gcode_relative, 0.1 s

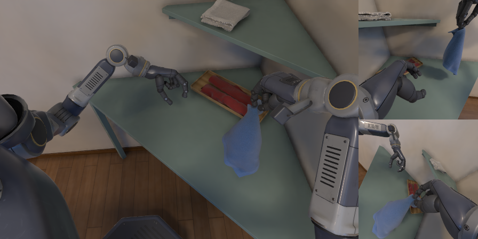R 535 -140 334, 8 17 -98, 46 87 19, 0, tips 16 47 123, 25 62 125, 4 41 122, -10 43 56, -22 42 51. L 505 131 205, -15 -62 -77, -92 37 -13, 40, tips 15 -20 124, 24 -74 125, 6 -74 125, -10 -40 66, -21 -39 60. Base. Camera 144 -233 776, 42 42 -81, 66 -75 -5

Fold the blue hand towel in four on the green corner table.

T1 G91 G1 X0.2 Y3.1 Z1.1 A0.4 B0.1 C2.0 S0.5
T2 G91 G1 X2.6 Y0.2 Z-1.4 A-1.0 B0.5 C0.6 S39.8
